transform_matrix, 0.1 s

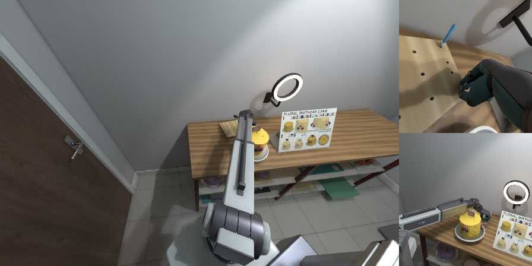R 549 -607 888, -13 -3 -99, 31 -95 -1, 8, tips 15 36 121, 23 60 122, 6 58 123, -8 30 75, -18 31 68. Base. Camera 25 131 1655, 62 -33 -71, -47 -88 0
matrix: 0.942 0.310 -0.129 0.549 0.309 -0.951 -0.034 -0.607 -0.133 -0.008 -0.991 0.888; gripper: 0.008; thumb: 0.015 0.036 0.121; index: 0.023 0.060 0.122; middle: 0.006 0.058 0.123; ring: -0.008 0.030 0.075; little: -0.018 0.031 0.068
base: 0.000 0.000 0.000

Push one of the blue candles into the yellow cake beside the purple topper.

matrix: 0.942 0.310 -0.129 0.549 0.309 -0.951 -0.034 -0.607 -0.133 -0.008 -0.991 0.892; gripper: 0.000; thumb: 0.016 0.043 0.119; index: 0.023 0.055 0.121; middle: 0.006 0.055 0.121; ring: -0.008 0.029 0.072; little: -0.016 0.031 0.064
